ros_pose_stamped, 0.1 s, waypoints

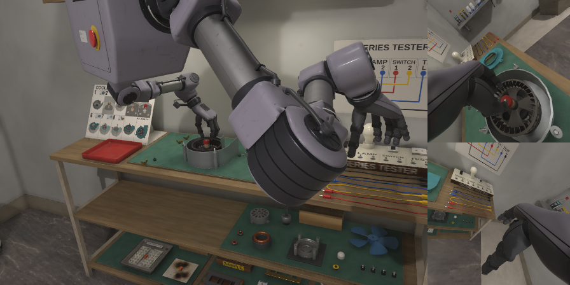R 380 -359 334, 0 0 -100, 100 0 0, 96, tips 15 -12 123, 26 105 124, 5 106 125, -16 106 122, -40 102 103. L 435 414 123, 0 0 -100, -42 91 0, 31, tips 15 -24 124, 22 -69 126, 5 -70 125, -11 -40 66, -27 -37 59. Base. Camera -295 -772 667, 50 78 -38, 82 -56 -8
right_pose: {position: {x: 0.3799, y: -0.3592, z: 0.3341}, orientation: {x: -0.707, y: -0.708, z: 0.001, w: 0.000}}
right_gripper: {position: 0.0960}
right_thumb: {thumb_x: 0.0150, thumb_y: -0.0121, thumb_z: 0.1230}
right_index: {index_x: 0.0259, index_y: 0.1055, index_z: 0.1244}
right_middle: {middle_x: 0.0050, middle_y: 0.1064, middle_z: 0.1253}
right_ring: {ring_x: -0.0161, ring_y: 0.1062, ring_z: 0.1217}
right_little: {little_x: -0.0397, little_y: 0.1021, little_z: 0.1032}
left_pose: {position: {x: 0.4350, y: 0.4144, z: 0.1233}, orientation: {x: 0.216, y: -0.976, z: 0.001, w: 0.002}}
left_gripper: {position: 0.0306}
left_thumb: {thumb_x: 0.0153, thumb_y: -0.0238, thumb_z: 0.1243}
left_index: {index_x: 0.0225, index_y: -0.0692, index_z: 0.1255}
left_middle: {middle_x: 0.0050, middle_y: -0.0696, middle_z: 0.1249}
left_ring: {ring_x: -0.0113, ring_y: -0.0402, ring_z: 0.0656}
left_little: {little_x: -0.0270, little_y: -0.0374, little_z: 0.0595}
base: {forward: 0.0000, left: 0.0000, turn_left: 0.000}

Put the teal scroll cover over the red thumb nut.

right_pose: {position: {x: 0.3799, y: -0.3602, z: 0.3346}, orientation: {x: -0.707, y: -0.708, z: 0.001, w: 0.000}}
right_thumb: {thumb_x: 0.0150, thumb_y: -0.0120, thumb_z: 0.1231}
right_index: {index_x: 0.0259, index_y: 0.1054, index_z: 0.1244}
right_middle: {middle_x: 0.0050, middle_y: 0.1063, middle_z: 0.1253}
right_ring: {ring_x: -0.0161, ring_y: 0.1062, ring_z: 0.1218}
right_little: {little_x: -0.0397, little_y: 0.1020, little_z: 0.1032}
left_pose: {position: {x: 0.4439, y: 0.3985, z: 0.1328}, orientation: {x: 0.209, y: -0.978, z: 0.005, w: 0.001}}
left_gripper: {position: 0.0305}
left_thumb: {thumb_x: 0.0161, thumb_y: -0.0240, thumb_z: 0.1243}
left_index: {index_x: 0.0222, index_y: -0.0696, index_z: 0.1255}
left_middle: {middle_x: 0.0050, middle_y: -0.0687, middle_z: 0.1248}
left_ring: {ring_x: -0.0115, ring_y: -0.0402, ring_z: 0.0657}
left_little: {little_x: -0.0272, little_y: -0.0374, little_z: 0.0596}
base: {forward: -0.0007, left: 0.0004, turn_left: 0.000}
